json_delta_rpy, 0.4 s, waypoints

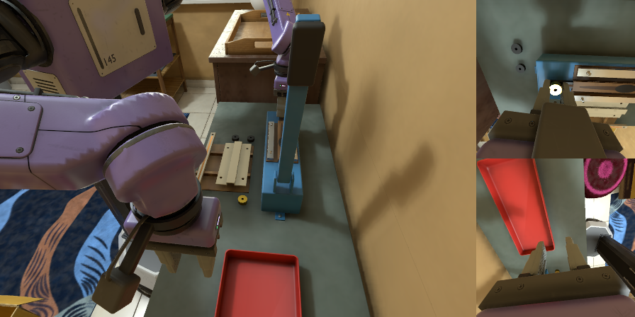R 487 -338 185, 0 0 -100, -96 -28 0, 40. L 461 225 102, 0 0 -100, 15 -99 0, 24. Base. Camera 624 -451 524, -32 67 -67, 91 40 -4

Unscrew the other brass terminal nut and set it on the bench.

{"right": {"position": {"x": -0.1, "y": -0.1, "z": -0.3}}, "left": {"position": {"x": 0.3, "y": -0.2, "z": 1.3}, "rotation": {"roll": -0.1, "pitch": 0.0, "yaw": 56.4}, "grip": 0.20}}
